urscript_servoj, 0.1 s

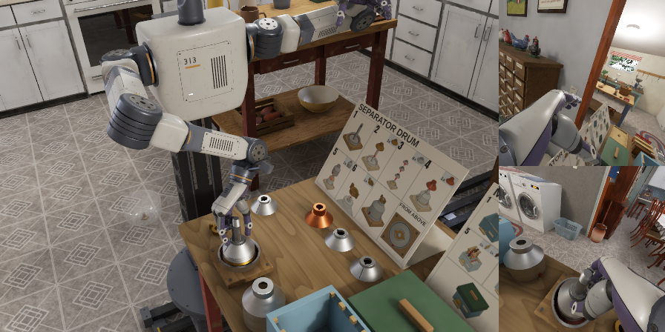R joints 95 11 -123 107 -113 97 11, 497 -97 98, 38 3 -93, 12 -99 2, 28, tips 15 17 124, 15 77 126, 6 43 74, -10 41 65, -22 40 58. L joints 72 91 -11 144 73 -92 116, 390 330 556, 78 -35 -53, -53 -81 -24, 96, tips 15 12 123, 21 -106 124, 4 -106 125, -13 -107 122, -28 -104 102. Torso joints 764. Camera 1282 -403 913, -74 33 -58, 44 90 -5
servoj([1.6627, 0.1852, -2.1509, 1.8707, -1.9719, 1.6956, 0.1905]) # right
rq_move(179) # right
set_thumb([0.015, 0.017, 0.124]) # right
set_index([0.015, 0.077, 0.126]) # right
set_middle([0.006, 0.043, 0.074]) # right
set_ring([-0.010, 0.041, 0.065]) # right
set_little([-0.022, 0.040, 0.058]) # right
servoj([1.2512, 1.5910, -0.1907, 2.5085, 1.2768, -1.5970, 2.0311]) # left
rq_move(0) # left
set_thumb([0.015, 0.012, 0.123]) # left
set_index([0.021, -0.106, 0.124]) # left
set_middle([0.004, -0.106, 0.125]) # left
set_ring([-0.013, -0.107, 0.122]) # left
set_little([-0.028, -0.104, 0.102]) # left
set_torso([0.764])

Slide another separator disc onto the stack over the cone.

servoj([1.6935, 0.1975, -2.1295, 1.8989, -1.9466, 1.7148, 0.1845]) # right
rq_move(180) # right
set_thumb([0.015, 0.016, 0.124]) # right
set_index([0.015, 0.076, 0.126]) # right
